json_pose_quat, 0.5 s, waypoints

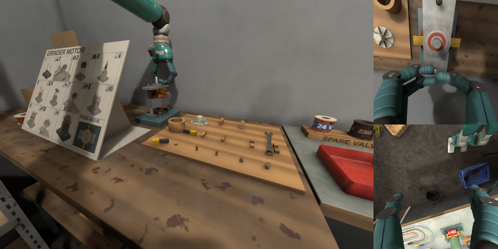R 304 -357 195, 0 0 -100, 0 100 0, 126, tips 0 -75 146, 12 74 147, -12 74 147. L 532 552 139, 0 -1 -100, -36 93 -1, 1, tips 0 10 130, 12 -11 131, -12 -5 130. Base. Head 44 23. Camera 174 65 198, 66 65 -38, 70 -71 0
{"right": {"position": [0.304, -0.357, 0.195], "rotation": [0.002, 0.000, 1.000, 0.000], "gripper": 0.126, "thumb": [0.000, -0.075, 0.146], "index": [0.012, 0.074, 0.147], "middle": [-0.012, 0.074, 0.147]}, "left": {"position": [0.532, 0.552, 0.139], "rotation": [0.000, -0.181, 0.983, -0.003], "gripper": 0.001, "thumb": [0.000, 0.010, 0.130], "index": [0.012, -0.011, 0.131], "middle": [-0.012, -0.005, 0.130]}, "base": [0.000, 0.000, 0.000], "head": [0.775, 0.395]}

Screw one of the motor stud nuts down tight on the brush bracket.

{"left": {"position": [0.528, 0.555, 0.139], "rotation": [0.001, -0.529, 0.849, -0.003], "gripper": 0.000, "thumb": [0.000, 0.006, 0.130], "index": [0.012, -0.008, 0.131], "middle": [-0.012, -0.004, 0.130]}}
